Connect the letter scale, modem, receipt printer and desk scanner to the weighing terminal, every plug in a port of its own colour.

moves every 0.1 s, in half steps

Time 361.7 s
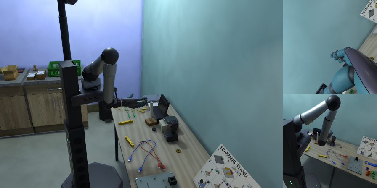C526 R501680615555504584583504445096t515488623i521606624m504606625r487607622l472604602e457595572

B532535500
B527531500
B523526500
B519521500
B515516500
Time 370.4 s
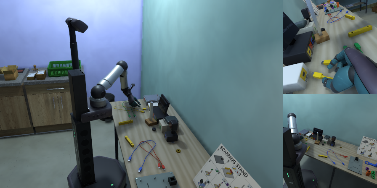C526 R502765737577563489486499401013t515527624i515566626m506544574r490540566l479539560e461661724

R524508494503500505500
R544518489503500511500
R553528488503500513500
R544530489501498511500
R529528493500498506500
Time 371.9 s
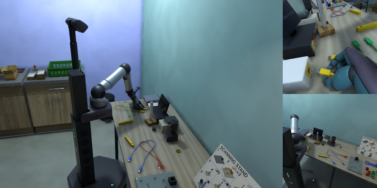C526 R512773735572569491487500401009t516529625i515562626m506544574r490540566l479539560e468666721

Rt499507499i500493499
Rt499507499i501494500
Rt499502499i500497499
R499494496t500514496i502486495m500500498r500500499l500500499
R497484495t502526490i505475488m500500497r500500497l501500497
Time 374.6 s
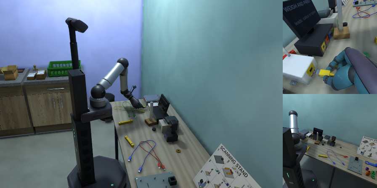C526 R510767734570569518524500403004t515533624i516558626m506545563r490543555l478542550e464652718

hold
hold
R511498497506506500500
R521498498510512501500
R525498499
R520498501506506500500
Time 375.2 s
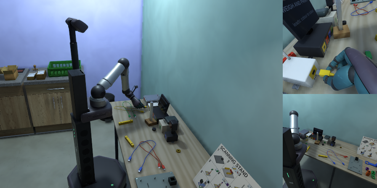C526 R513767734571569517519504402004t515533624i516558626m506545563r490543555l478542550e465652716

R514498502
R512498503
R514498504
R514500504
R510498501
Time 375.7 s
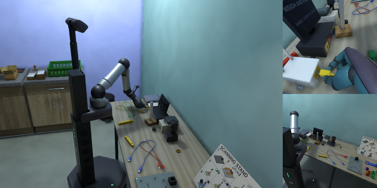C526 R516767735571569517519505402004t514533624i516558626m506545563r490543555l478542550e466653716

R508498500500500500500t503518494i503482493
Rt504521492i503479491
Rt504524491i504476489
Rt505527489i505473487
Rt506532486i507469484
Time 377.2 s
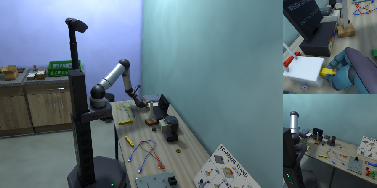C526 R519767737571569516518505402001t511538622i516562626m506545563r490543555l478542550e467654716

hold
hold
R502498499t503515495i503481494
R499498498t500501500i500500501
R497496497t500498500i500502500
R491492495t500496499i499504499
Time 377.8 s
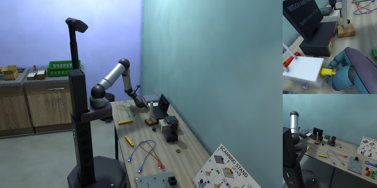C526 R519766737571569517519505402004t511535623i516564627m506545563r490543555l478542550e467654716

R475478493496500493500t501492500i499506498m500500502r500499502l500499501
R457464492491502487500t503491501m500498506r500496504l501498505
R445456489492510485500t503494502i500502500m500499504r500499505l500499504
R445456487497520487500i500499500m500499506r500499503l501498504
R452466487501528490500m500500505r500501504l501499504
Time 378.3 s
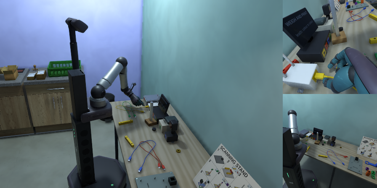C526 R509759735577563509512500401014t514526624i515569626m506543569r490541561l478539555e461651718

R458480486500536492500m500500505r500500504l501499504
R461496489499538496500t501500500
R467506491501540498500m500500502r500500502l500500502
R472510490501540498500
R474514489501540498500r500499501
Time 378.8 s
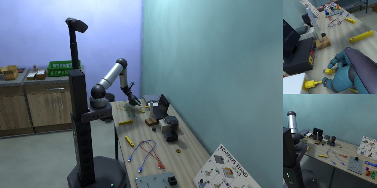C526 R502758732578561486483500401014t515527624i515568625m507543574r490541565l479539559e461654721

R474516489500540500500r500499501
R476520489501540502500
R479520492501534502500
R481520493501528502500
R485516494501520502500
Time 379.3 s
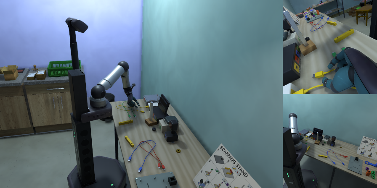C526 R497763729572561467458500409014t515527624i515568625m507543574r490540566l479539560e464661722

R489514495501514502500
R495508495501506502500
hold
hold
hold
R506502491501492502500
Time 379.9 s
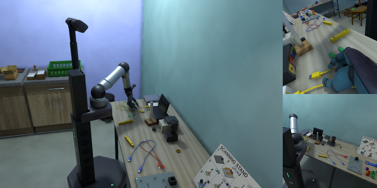C526 R496764729569563464454500411014t515527624i515568625m507543574r490540566l479539560e465663722

R512504485501482504500
R521508477502468507500
R527510470502460507500
R530514467504456509500
R530516467502456509500
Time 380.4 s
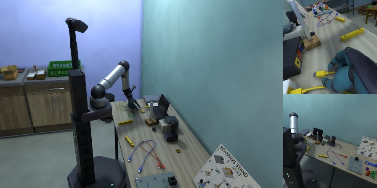C526 R501767725573566481475500403014t515527624i515568625m507543574r490540566l479539560e466658720

R526518474502464507500
R522518481503472505500
R516520488501484504500
R511520491501490502500
R506518493
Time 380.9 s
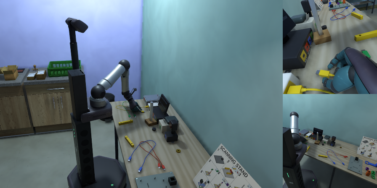C526 R505771722572569496495500400014t515527624i515568625m507543574r490540566l479539560e467657718

R503514497
R501508498500500500500
hold
hold
R505500497t499504500i500495500
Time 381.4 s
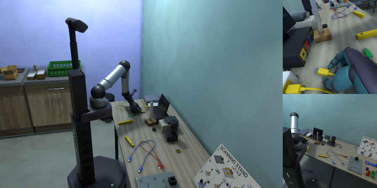C526 R506773722572569497496500400014t516527624i515568625m507543574r490540566l479539560e467658719

R511500499
R511500499i500495500
Rt499504500i500494500
Ri500495500
Rt500504500i501494500
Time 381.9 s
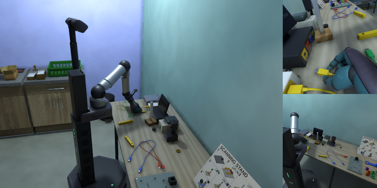C526 R507773722572569497496500400005t515532624i515561626m507543574r490540566l479539560e468658718

R501494498t499500500i500498499
R501484496t501513496i503485495m500500499r500500499l500500499
R500468494501498498500t502525491i505474489m500500497r500500497l501500497e487474494
R497456487499496496500t502522492i504478491
R497450472500488494500t502516495i503484494m500500497r500500497l501501497
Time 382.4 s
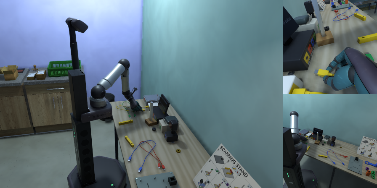C526 R507768721573569498497500400003t514532624i516557625m507543571r490540563l479539557e466654717

R502450455500478494500m500500497r500500497l501500497
R510464441501470496500m500500497l500500498
R518486434501466498500m500500497r500500497l500500498
R530508444499470502500
R538520461499476504500m500500497r500501497l500501498
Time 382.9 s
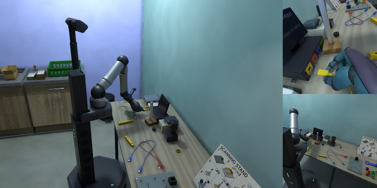C526 R511763710573567514519500402003t514532624i517557625m507544567r490540559l479539554e464645712

R537522479498486506500
R530518489498492506500m500500497l500501498
hold
R507504498m500501498r499501499l500501499
hold
hold
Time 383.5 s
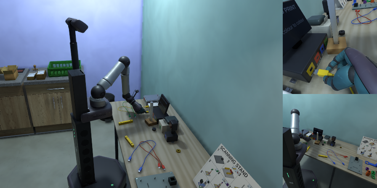C526 R516767708570570517524500403004t514532624i517557625m507544563r490541557l478541551e467647711

Rr500502499
hold
hold
R510498494508504502500
R517498492511510505500
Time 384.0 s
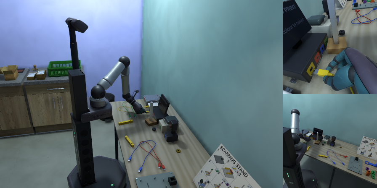C526 R516767708570570517523501403004t514532624i517557625m507545563r490543556l478541551e467647711

R521498493511510505500
R518500496
R513500499
R510500501
R512498501
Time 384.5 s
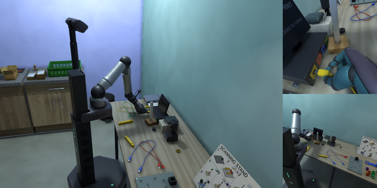C526 R520767708569570517519506402004t514532624i517557625m507545563r490543556l478541551e470646708

R515498504
hold
hold
Rt504520493i502481492
Rt505523491i503478490
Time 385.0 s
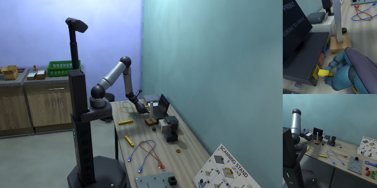C526 R522767709569570517519506402003t513532624i516557625m507545563r490543556l478541551e470646707

Rt506526490i505475489
R502498499t506524491i505476490
R513498506t506527489i505474487
R524498513t507530487i506471485
R529498522t507533485i507468482
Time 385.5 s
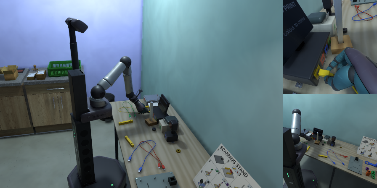C526 R523767709569571517519506402002t512533624i516558625m507545563r490543556l478541551e470646707

R529498531
R524500527t507532486
R521500520
R513500506
R507502496
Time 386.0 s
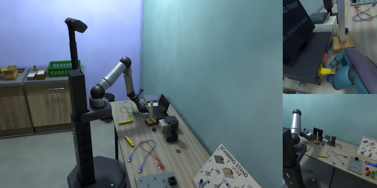C526 R524766711569571516518505402000t510539622i515562626m507545563r490543556l478541551e471647707

R505502495
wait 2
R508500500
hold
Rt505522491i505473489
R504500499t502508497i502490497
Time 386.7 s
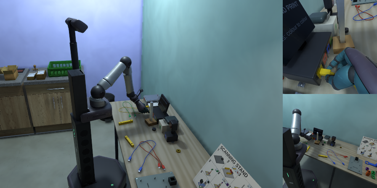C526 R524766710569571517519506402001t511537623i515561626m507545563r490543556l478541551e471646707

R499498498t500499500i500501500
R497496497t500497500i499503500
R490492497t500496500i499505500
R474478495496500493500t503491500i500508499m500501503r500498503l500500503
R455464492492502485500t504492501i500505499m500499504r500497504l500499503
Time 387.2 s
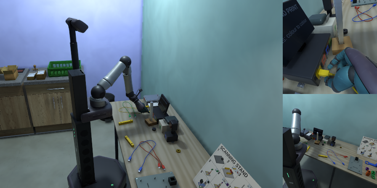C526 R522764710570569516519504402012t512529623i515568626m507545564r490542558l478541553e470645707

R435456495491514481500i500502500m500499508r500498507l501498506
R422456497496530478500t502498501m500499508r500500504
R412468503499550481500i500499500r500500503l500500503
R405482505500564485500r500500502l500500502
R404496509500572492500m499500502r500500502
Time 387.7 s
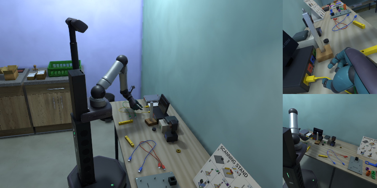C526 R504757709580559491489500401016t515525624i515568625m507544573r490541564l478540558e462645713

R408508512501576498500r500500502
R412514511500576500500r500500502l501500501
R414516512499576502500
R416518512501576502500
R420520511501576502500
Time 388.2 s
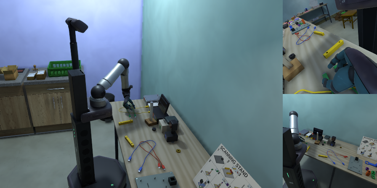C526 R485759711563559450438500422015t515525624i515568625m506543574r490541566l479539559e465654718

R431522508503566503500
R445522506505554504500e536530489
R458520503507538504500e538524483
R471516500507526504500e534518480
R484510498505514504500
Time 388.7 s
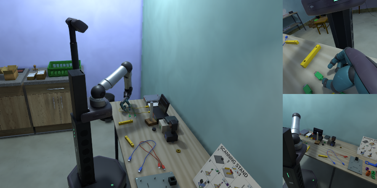C526 R473764712542562434416500446015t515525624i515568625m506543574r490541566l479539559e472660716

hold
hold
R498500499500502500500
hold
hold
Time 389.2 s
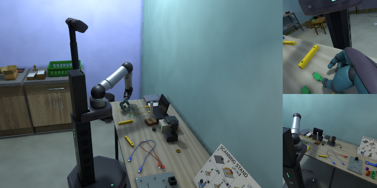C526 R473764712540563433414500448015t515525624i515568625m506543574r490541566l479539559e473661715

R508504486503504503500e524504482
R518510474507508504500e544508462
R529520460511514505500e555508449
R535526454511518505500e559514442
R529528460509516505500e552518448
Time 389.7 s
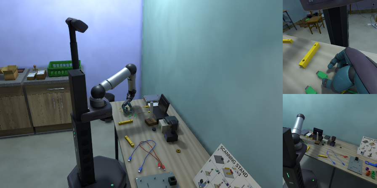C526 R478768705533568434410500456015t515525624i515568625m506543574r490541566l479539559e482662707

R521526470e542526462
R509522484503504503500
R505518491
R502512494
R501508496
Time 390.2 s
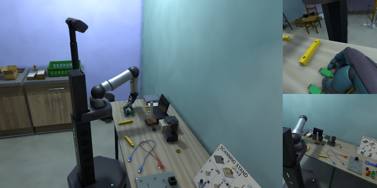C526 R479773702530569434409499459015t515525624i515568625m506543574r490541566l479539559e487666702

hold
R499502498
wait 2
Rt499505500i500495500
hold
Rt499505500i500495500
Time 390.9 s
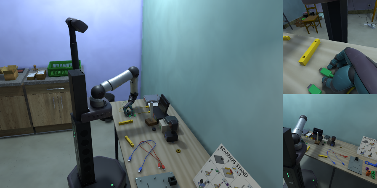C526 R479773703530569434409500458010t516529625i515565626m506543574r490541566l479539559e487666702

Rt499505500i500495500
Rt499505500i500494500
Rt498505500i500494500
Rt499502499i500497499
Rt500514495i502486495m500500498r500500499l500500499
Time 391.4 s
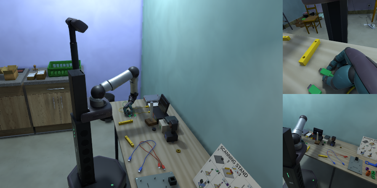C526 R479773702530569434409499458006t516532625i516561626m506544574r490541566l479539559e487666702

Rt502526490i505475489m500500497r500500497l500500497
Rt503534484i506468483
Rt503532485m500500497r500500497
Rt503532485m500500497r500500497l501501498
Ri506468484m500500497l501501498
